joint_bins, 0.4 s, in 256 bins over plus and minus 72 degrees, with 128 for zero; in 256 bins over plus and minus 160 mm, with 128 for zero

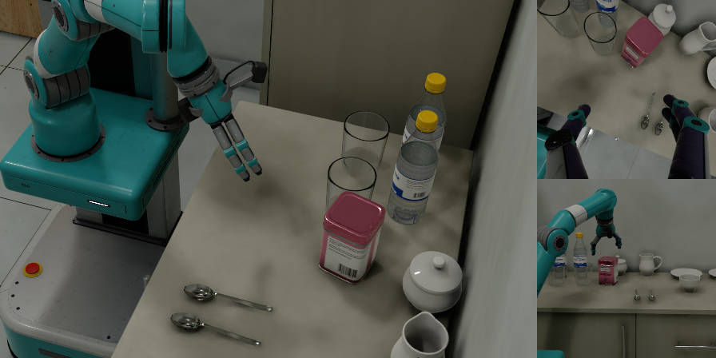R joints -53 29 44 -13 103 -7, 301 438 204, -5 47 -88, 87 45 19, 91, tips 0 -53 122, 10 52 123, -10 52 123. Torso joints 365. Camera 1118 676 990, -69 -17 -70, -27 96 4

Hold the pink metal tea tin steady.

119 129 137 138 96 171 221 128 128 128 128 128 128 128 128 128 128
